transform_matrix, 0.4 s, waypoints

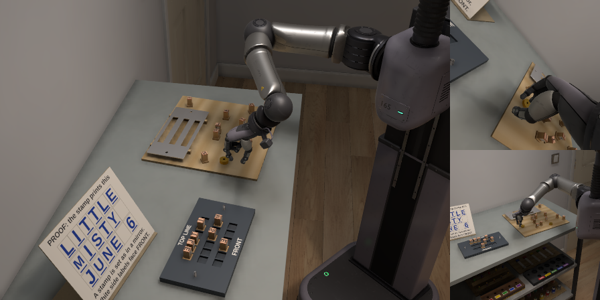R 449 -232 75, 1 0 -100, 50 -87 1, 10, tips 12 23 104, 13 56 105, 5 37 62, -8 34 55. Base. Camera 1177 583 935, -51 -61 -61, -77 64 0
matrix: 0.867 0.498 0.011 0.449 0.498 -0.867 -0.005 -0.232 0.007 0.010 -1.000 0.075; gripper: 0.010; thumb: 0.012 0.023 0.104; index: 0.013 0.056 0.105; middle: 0.005 0.037 0.062; ring: -0.008 0.034 0.055
base: 0.000 0.000 0.000

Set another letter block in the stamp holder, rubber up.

matrix: 0.869 0.495 0.004 0.394 0.496 -0.869 -0.004 -0.255 0.001 0.005 -1.000 0.075; gripper: 0.011; index: 0.012 0.056 0.105
